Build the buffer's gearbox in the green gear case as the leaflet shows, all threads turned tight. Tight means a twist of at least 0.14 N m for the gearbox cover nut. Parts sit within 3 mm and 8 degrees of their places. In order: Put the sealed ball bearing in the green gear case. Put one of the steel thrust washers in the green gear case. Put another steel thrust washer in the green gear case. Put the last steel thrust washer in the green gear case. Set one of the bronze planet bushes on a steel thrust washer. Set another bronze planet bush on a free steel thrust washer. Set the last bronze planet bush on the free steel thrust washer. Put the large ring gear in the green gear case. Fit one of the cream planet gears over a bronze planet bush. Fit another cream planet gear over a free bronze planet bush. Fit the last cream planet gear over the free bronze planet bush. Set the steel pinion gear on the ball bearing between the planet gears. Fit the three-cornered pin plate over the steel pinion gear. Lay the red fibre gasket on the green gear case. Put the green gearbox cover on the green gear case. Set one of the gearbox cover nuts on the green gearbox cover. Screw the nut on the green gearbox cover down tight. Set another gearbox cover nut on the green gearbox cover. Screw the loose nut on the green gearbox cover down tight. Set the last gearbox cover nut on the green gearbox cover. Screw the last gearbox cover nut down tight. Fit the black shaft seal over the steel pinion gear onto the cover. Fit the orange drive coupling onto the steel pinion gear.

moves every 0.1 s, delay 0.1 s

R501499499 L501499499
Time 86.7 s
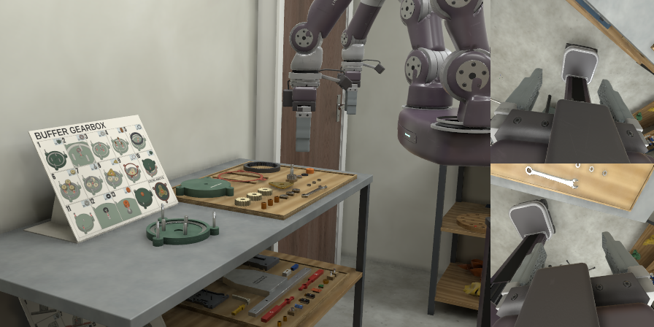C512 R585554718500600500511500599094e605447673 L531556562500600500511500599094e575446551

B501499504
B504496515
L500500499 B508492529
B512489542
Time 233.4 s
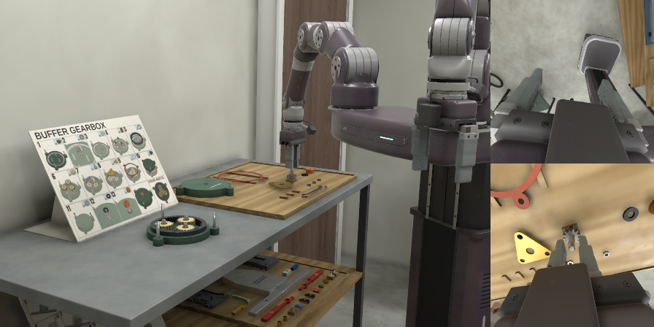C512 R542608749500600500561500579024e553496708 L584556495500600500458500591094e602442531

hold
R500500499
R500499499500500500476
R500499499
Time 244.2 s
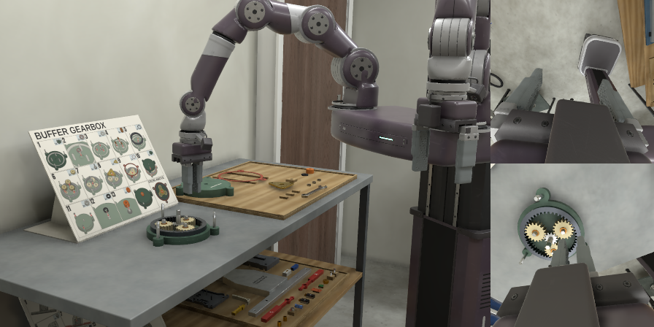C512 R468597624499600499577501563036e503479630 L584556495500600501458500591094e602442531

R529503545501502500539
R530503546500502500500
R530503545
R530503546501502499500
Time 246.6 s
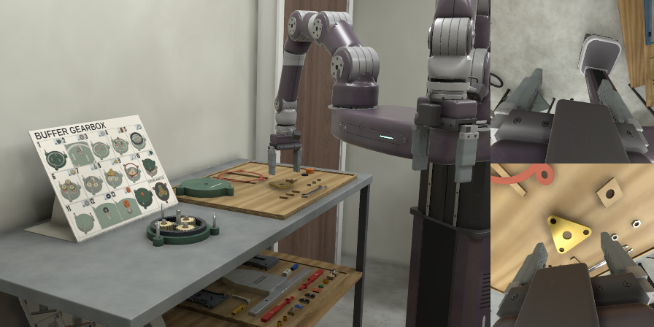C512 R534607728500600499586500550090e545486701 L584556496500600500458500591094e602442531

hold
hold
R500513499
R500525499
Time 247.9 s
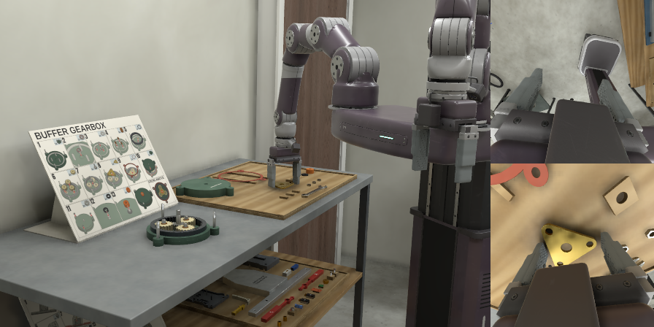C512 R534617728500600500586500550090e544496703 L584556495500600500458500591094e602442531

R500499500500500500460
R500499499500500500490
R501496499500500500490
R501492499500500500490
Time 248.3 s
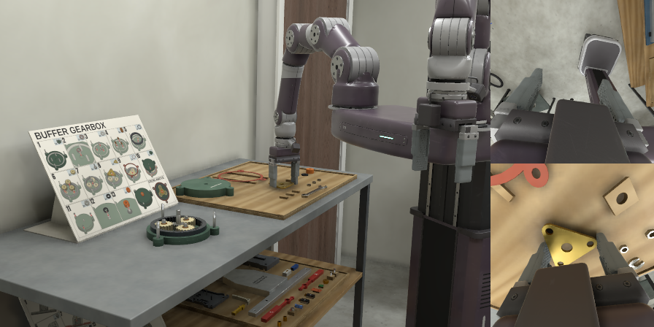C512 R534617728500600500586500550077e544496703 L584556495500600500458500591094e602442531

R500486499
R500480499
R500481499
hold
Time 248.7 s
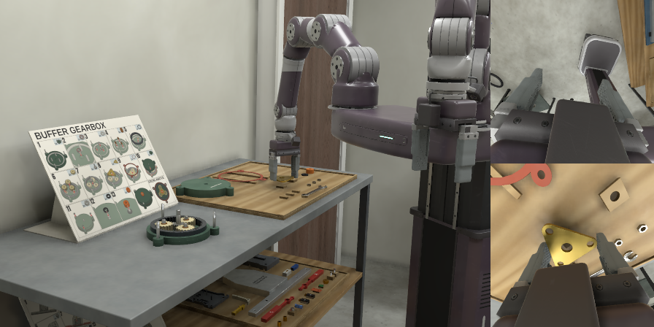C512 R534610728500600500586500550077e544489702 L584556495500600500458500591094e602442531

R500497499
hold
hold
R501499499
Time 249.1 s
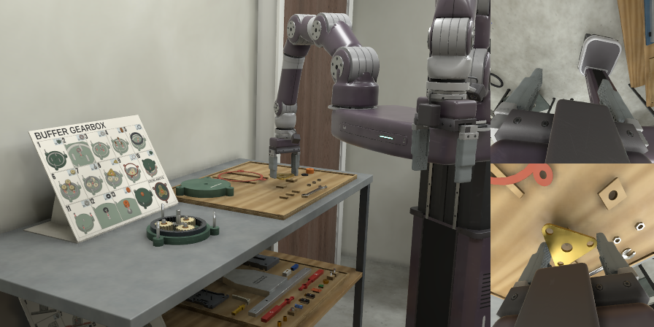C512 R534610728500600500586500550077e544489702 L584556495500600500458500591094e602442531

hold
hold
R500498498
hold
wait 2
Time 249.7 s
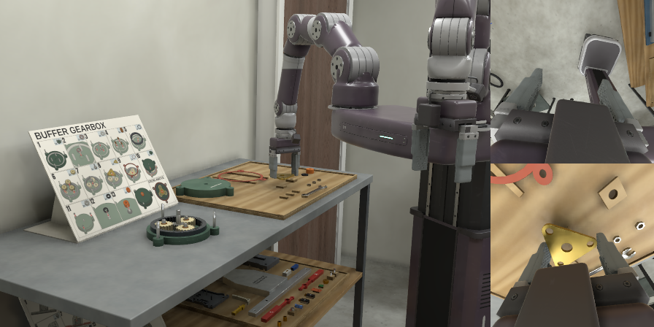C512 R534610727500600500586500550077e544489702 L584556495500600500458500591094e602442531

R493498488500498500500
R485497475500495501500
R478495464500494501500
R474495457500494500500
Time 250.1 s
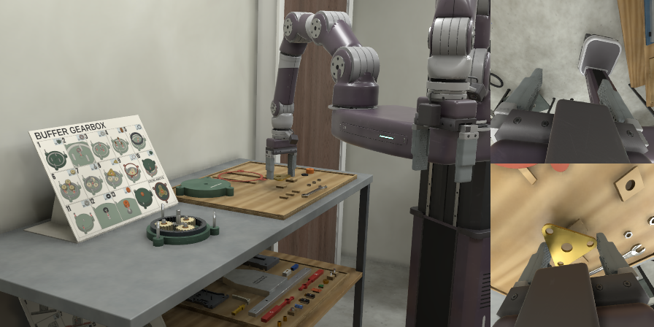C512 R528609718500600500583500555077e539486697 L584556496500600500458500591094e602442531

R473496455500494500500
R473495455500494500500
R473495455499494500500
R472495456499494501500
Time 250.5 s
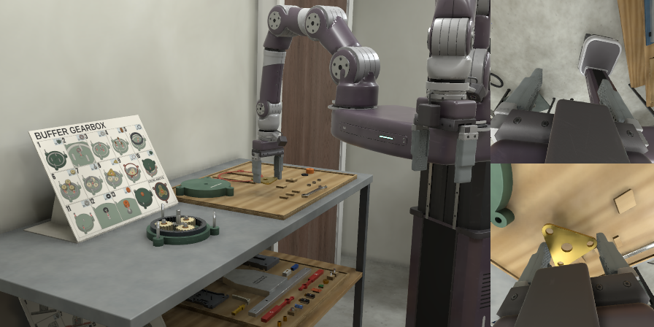C512 R515607699500600501578499563077e526482686 L584556495500600500458500591094e602442531

R473495455499494501500
R472495455500494500500
R472495455500494500500
R472495455499494500500
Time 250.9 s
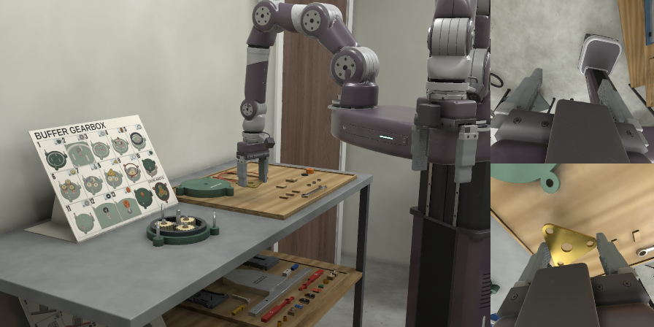C512 R504606681500600501573499569077e518481675 L584556495500600500458500591094e602442531

R473496455499494500500
R473496455499495501500
R471495455499494501500
R472495456500494500500
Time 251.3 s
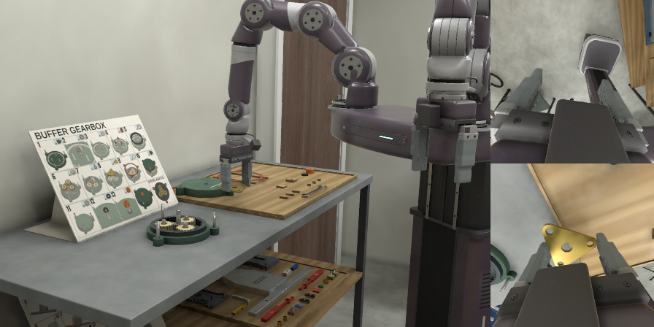C512 R490604659500600500565500576077e508480654 L584556495500600500458500591094e602442531

R472495455500494500500
R473495456499494501500
R472495456499494501500
R471495456499494500500
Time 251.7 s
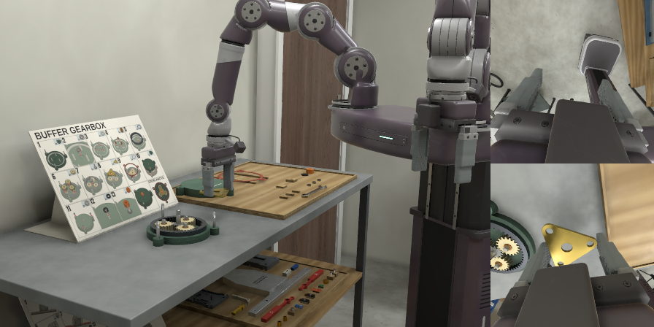C512 R478603640500600501558500581077e503480638 L584556495500600500458500591094e602442531

R472495455499494500500
R472495455499494501500
R472496456499494501500
R473498457499494500500
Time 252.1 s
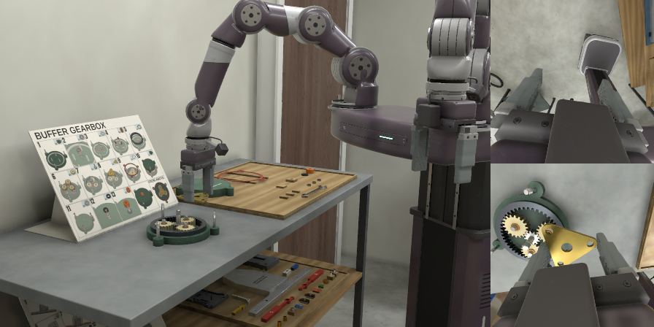C512 R467601622500600500551500586077e502483628 L584556495500600500458500591094e602442531

R478500465499494500500
R484502474499495501500
R491501487499497501500
hold
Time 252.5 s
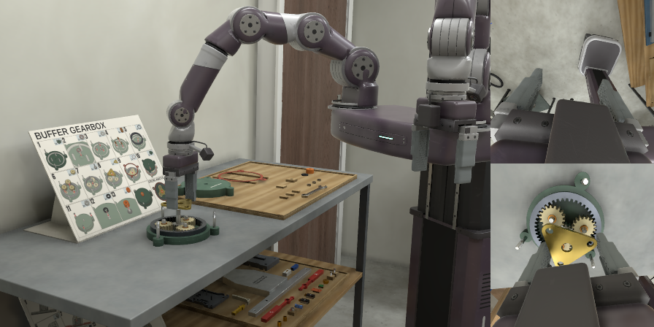C512 R458602608500600500544500590077e500489619 L584556495500600500458500591094e602442531

R500498500
hold
hold
hold
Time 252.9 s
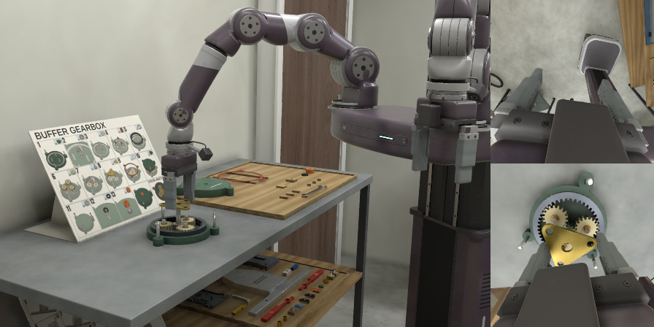C512 R458602608500600499544501590077e499490618 L584556495500600500458500591094e602442531

R500499501
R500499502
hold
hold
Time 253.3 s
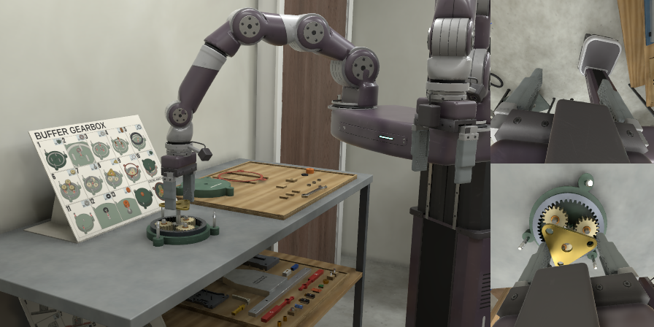C512 R458602608500600499544501590077e499490618 L584556495500600500458500591094e602442531

hold
R501511501
R501522501
R501520501
R501512500
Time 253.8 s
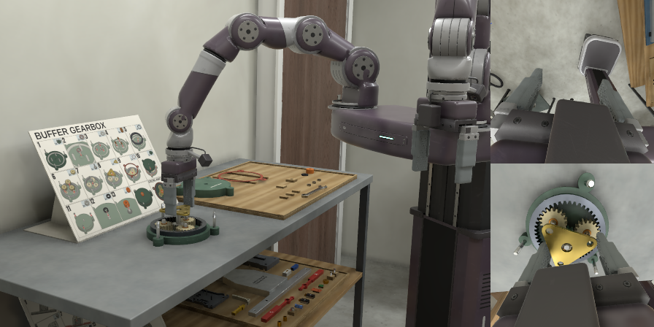C512 R458607608500600500544500590077e498494618 L584556495500600500458500591094e602442531

R501504500
R502501501
R502500501
R501501500
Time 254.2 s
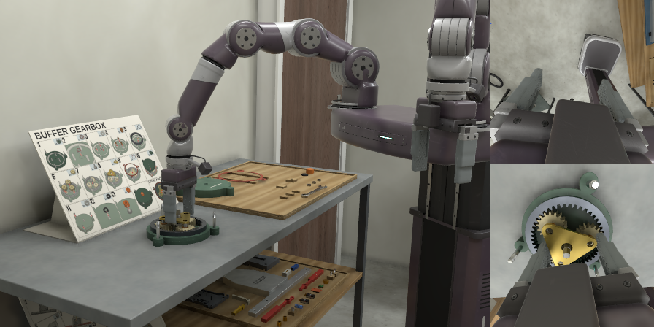C512 R458611608500600499544501590077e497497618 L584556495500600500458500591094e602442531

R500502500
R500502500
hold
hold
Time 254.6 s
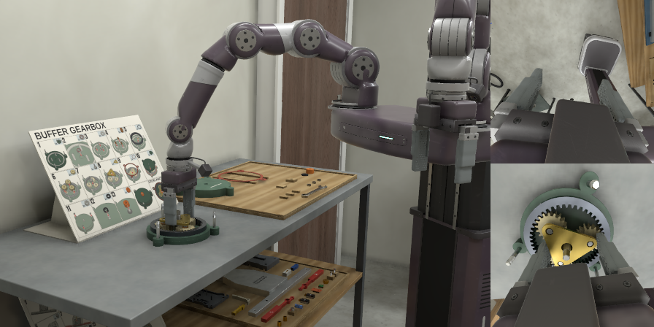C512 R458612608500600499544500590077e497498618 L584556495500600500458500591094e602442531

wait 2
R501500500
R501502500
R501503501
hold
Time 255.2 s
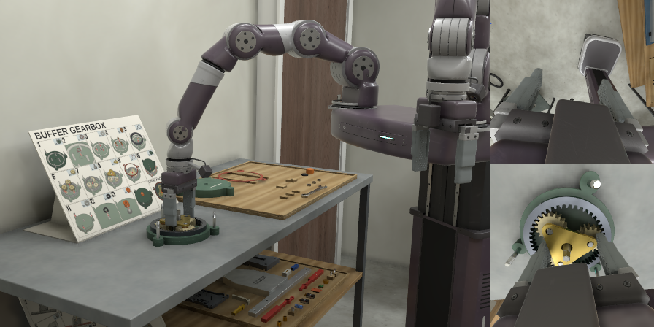C512 R458613608500600499544501590077e497499618 L584556495500600500458500591094e602442531

hold
R501500500500500500510
R501500500500500500507
hold
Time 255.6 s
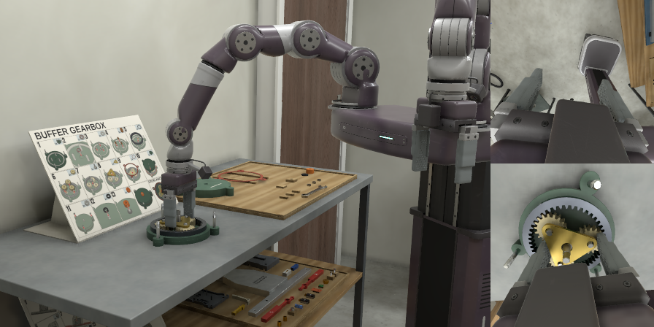C512 R458614608500600499544500590087e497500618 L584556495500600500458500591094e602442531

hold
R501497501
R501487501
R502477502
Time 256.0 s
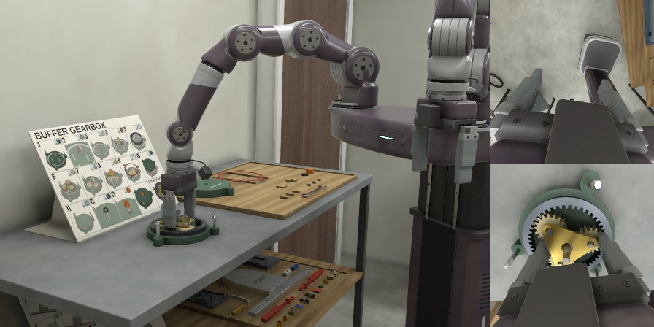C512 R458613608500600500544500590084e497499618 L584556495500600500458500591094e602442531

R505470510
R510469520
R515477533500501500500
R519487543501501500460
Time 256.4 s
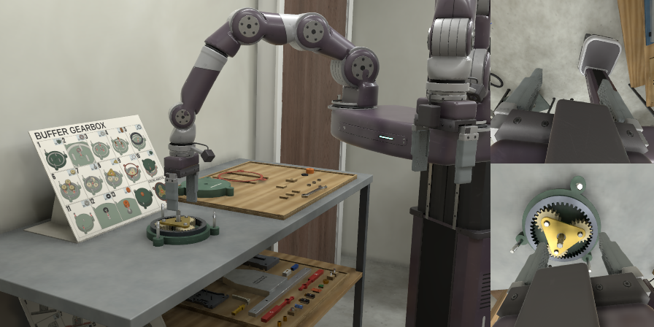C512 R460601614499600499544501590084e501485624 L584556495500600500458500591094e602442531

R521494548501501499460
R521498548500501499469
R522499549
R523499549
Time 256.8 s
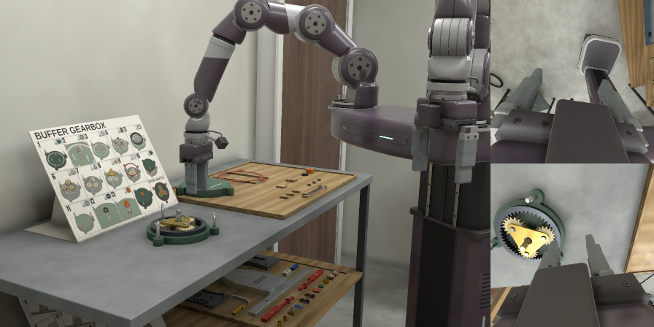C512 R468599632500600499545501589035e503481634 L584556495500600500458500591094e602442531

R522498547
R522499548501501500500
R521499548
R522499549
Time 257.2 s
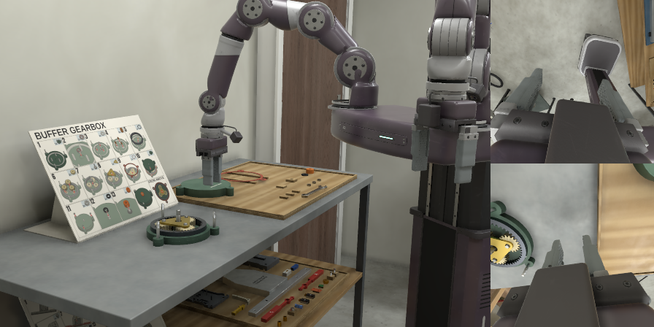C512 R477598654499600499546501589035e506478648 L584556495500600500458500591094e602442531

R522499548
R522499548501501499500
R522499549
R521499548501501500500
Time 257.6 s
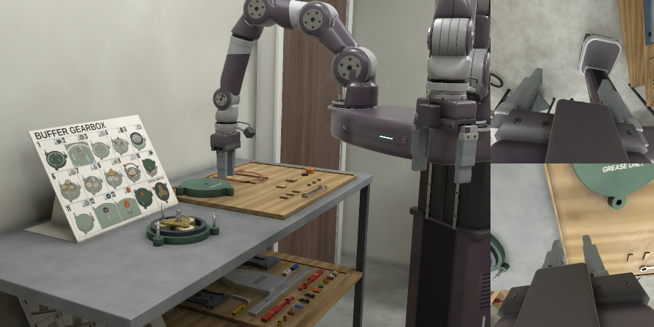C512 R487598675500600499547501588035e512477664 L584556495500600500458500591094e602442531

R521499548
R522499549
R522499548
R522499547500501500500
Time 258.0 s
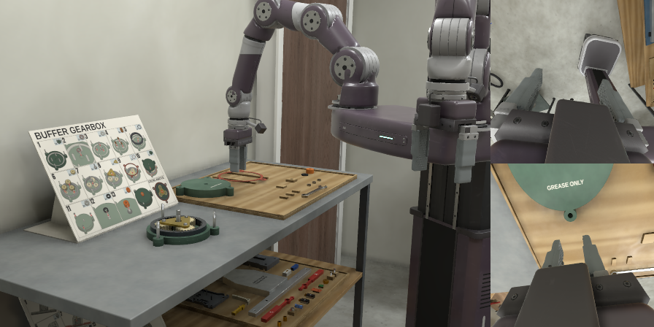C512 R496598696500600500547501588035e520478677 L584556495500600500458500591094e602442531

R521498548
R521499549501501499500
R521499548
R522499548
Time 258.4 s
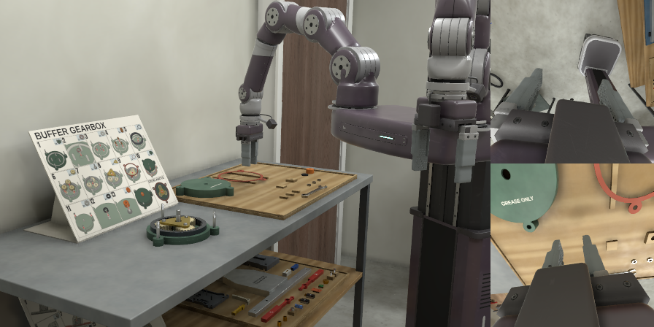C512 R505597718500600499549501587035e528481689 L584556495500600500458500591094e602442531

R521500548501501500500
R520501546
R517503538
R513504527
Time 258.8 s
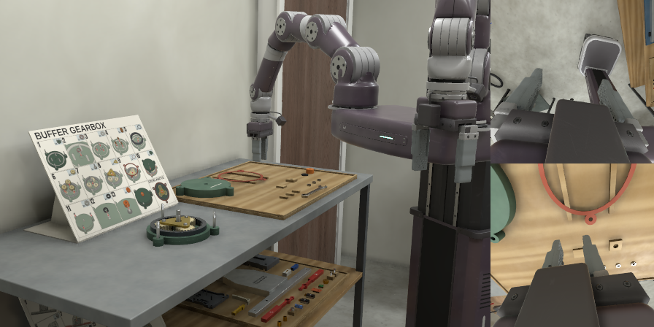C512 R514598739500600499549501587035e536488699 L584556495500600500458500591094e602442531

R507503514
R502500504501501500500
hold
hold
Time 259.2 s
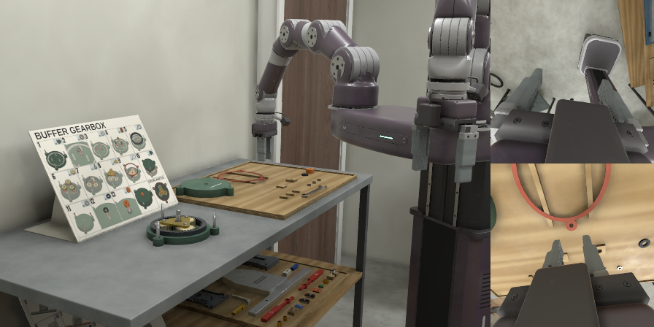C512 R518599746500600499550501587035e539492703 L584556495500600500458500591094e602442531

hold
hold
hold
R500499499
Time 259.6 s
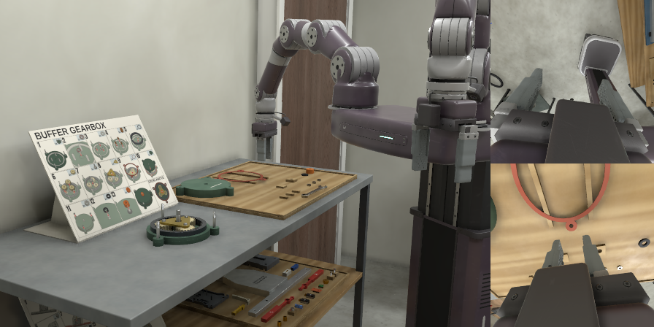C512 R517599746500600500550500587035e539492702 L584556495500600500458500591094e602442531

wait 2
R500513499
R500528499
R500533498
R500530498
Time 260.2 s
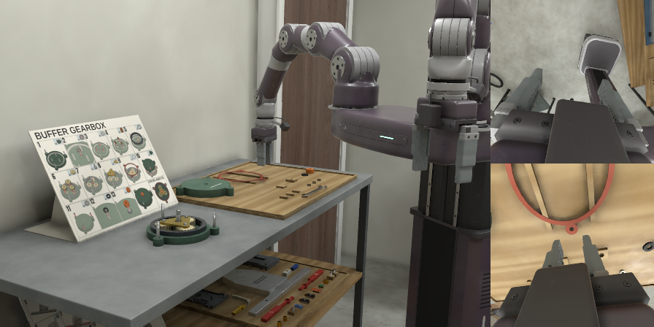C512 R517605746500600500550500587035e538498704 L584556495500600500458500591094e602442531

R501521499
R501512499
R500506499
R500504499
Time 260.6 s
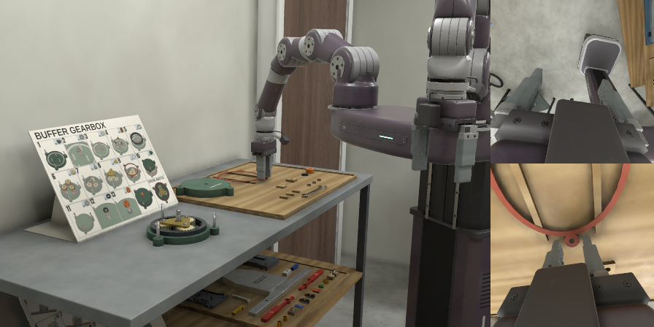C512 R517616746500600499550500587035e538506705 L584556495500600500458500591094e602442531

R500503499
hold
hold
R501499499500500500465
